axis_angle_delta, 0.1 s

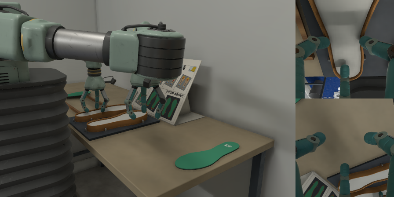R 420 -220 930, -1 0 -100, -56 83 0, 70, tips 0 -43 146, 37 22 146, -37 21 147. L 385 162 853, -2 1 -100, 53 -85 -1, 59, tips 0 35 147, 29 -19 147, -36 -21 146. Base. Camera 42 -866 1176, 50 83 -26, 86 -52 -1

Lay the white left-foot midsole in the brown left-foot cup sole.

right position: 0.0 0.0 0.0; rotation: -1.00 0.04 -0.05 0.1; gripper: 7.0; thumb: 0.0 0.0 0.0; index: 0.0 0.0 0.0; middle: 0.0 0.0 0.0
left position: 0.0 0.0 1.1; rotation: -0.89 0.42 0.16 0.1; gripper: 6.0; thumb: 0.0 0.0 0.0; index: 0.5 -0.2 0.1; middle: 0.3 0.2 0.0
base: 0.0 0.0 0.0
